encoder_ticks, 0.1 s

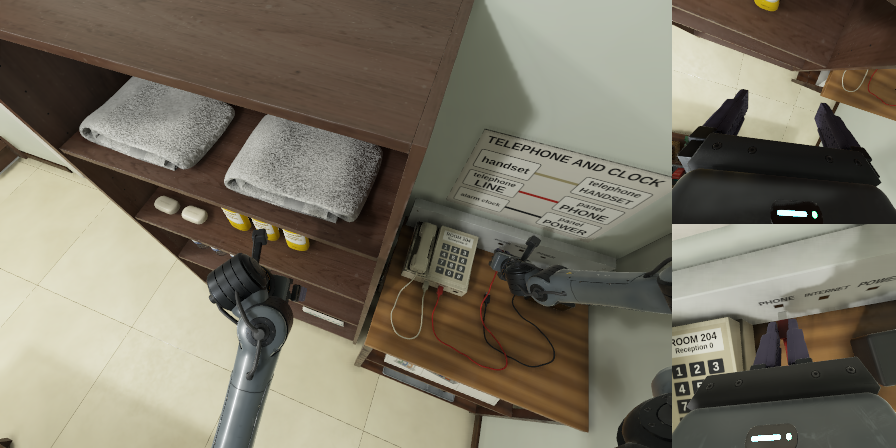R joints 14 67 -81 70 11 -33 -54, 324 -669 864, 44 -51 -73, -76 -66 0, 15. L joints 16 -5 -41 100 50 -105 134, 458 -19 1106, 15 -23 -96, -65 -76 8, 94. Torso joints 658. Base. Camera 218 -31 1773, 43 -23 -88, -47 -88 0
2204,2811,1126,2843,2178,1675,1429,15,2235,1996,1585,3186,2611,853,3577,94,658,0,0,2048

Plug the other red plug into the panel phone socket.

2207,2809,1128,2838,2173,1678,1429,0,2235,1995,1586,3185,2611,853,3577,94,658,0,0,2048
